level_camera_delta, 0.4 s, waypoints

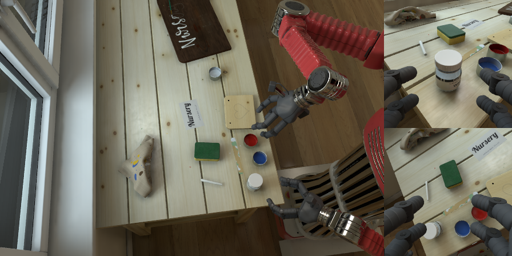R 183 887 416, -55 83 -3, 32 25 91, 53, tips 18 -35 147, 18 35 147, -18 35 147, -18 -35 147. L 253 1083 240, -76 37 53, 57 0 82, 71, tips 18 44 147, 18 -43 147, -18 -43 147, -18 44 147. Camera 1167, -3 91 41, 100 3 0

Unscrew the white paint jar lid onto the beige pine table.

R501572415494528455501t500500500i500500500m500500500r500500500 L500500500500500500501t500500500i500500500m500500500r500500500
